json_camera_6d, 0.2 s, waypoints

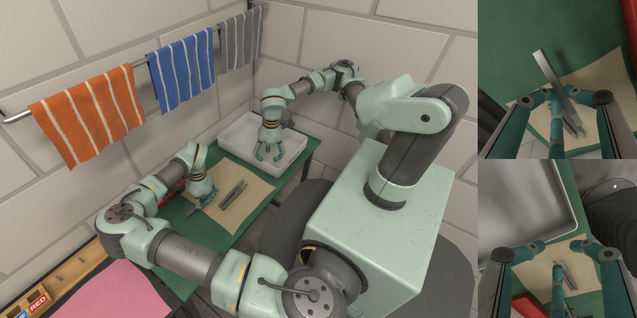R 111 -15 973, 2 69 72, -6 72 -69, 44, tips 0 -30 146, 26 15 146, -26 15 147. L -124 153 897, 3 70 72, -77 -44 46, 6, tips 0 19 146, 5 -4 146, -6 -5 143. Base. Camera 1625, -3 -70 -72
{"right": {"position": [0.111, -0.015, 0.973], "rotation": [0.998, 0.028, -0.058, -0.061, 0.720, -0.691], "gripper": 0.044, "thumb": [0.000, -0.030, 0.146], "index": [0.026, 0.015, 0.146], "middle": [-0.026, 0.015, 0.147]}, "left": {"position": [-0.124, 0.153, 0.897], "rotation": [-0.635, 0.565, -0.527, -0.772, -0.441, 0.458], "gripper": 0.006, "thumb": [0.000, 0.019, 0.146], "index": [0.005, -0.004, 0.146], "middle": [-0.006, -0.005, 0.143]}, "base": [0.000, 0.000, 0.000]}

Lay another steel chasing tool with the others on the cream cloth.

{"right": {"position": [0.111, -0.015, 0.973], "rotation": [0.998, 0.028, -0.058, -0.060, 0.720, -0.691], "gripper": 0.044, "thumb": [0.000, -0.030, 0.146], "index": [0.026, 0.015, 0.146], "middle": [-0.026, 0.015, 0.147]}, "left": {"position": [-0.081, 0.138, 0.909], "rotation": [-0.623, 0.572, -0.534, -0.782, -0.431, 0.450], "gripper": 0.008, "thumb": [-0.001, -0.003, 0.134], "index": [-0.012, 0.016, 0.129], "middle": [0.011, 0.006, 0.129]}, "base": [0.000, 0.000, 0.000]}
